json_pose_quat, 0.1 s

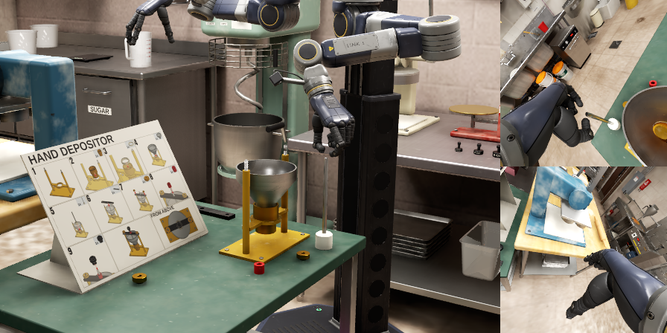R 483 -238 1197, 0 0 -100, 100 0 0, 96, tips 15 -12 123, 21 106 124, 4 106 125, -13 107 122, -28 104 102. L 332 475 997, 0 0 -100, 3 -100 0, 14, tips 17 -26 106, 17 -68 107, 6 -43 75, -10 -40 66, -22 -39 60. Base. Camera 1233 1873 1419, -44 -86 -26, -89 45 0
{"right": {"position": [0.483, -0.238, 1.197], "rotation": [0.001, 0.708, 0.706, 0.001], "gripper": 0.096, "thumb": [0.015, -0.012, 0.123], "index": [0.021, 0.106, 0.124], "middle": [0.004, 0.106, 0.125], "ring": [-0.013, 0.107, 0.122], "little": [-0.028, 0.104, 0.102]}, "left": {"position": [0.332, 0.475, 0.997], "rotation": [0.001, 1.000, 0.017, 0.000], "gripper": 0.014, "thumb": [0.017, -0.026, 0.106], "index": [0.017, -0.068, 0.107], "middle": [0.006, -0.043, 0.075], "ring": [-0.010, -0.040, 0.066], "little": [-0.022, -0.039, 0.060]}, "base": [0.000, 0.000, 0.000]}

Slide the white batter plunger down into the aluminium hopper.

{"right": {"position": [0.482, -0.238, 1.197]}, "left": {"position": [0.332, 0.476, 0.982], "rotation": [0.000, 1.000, 0.017, 0.000], "thumb": [0.017, -0.027, 0.106], "middle": [0.006, -0.043, 0.074], "little": [-0.021, -0.039, 0.059]}}
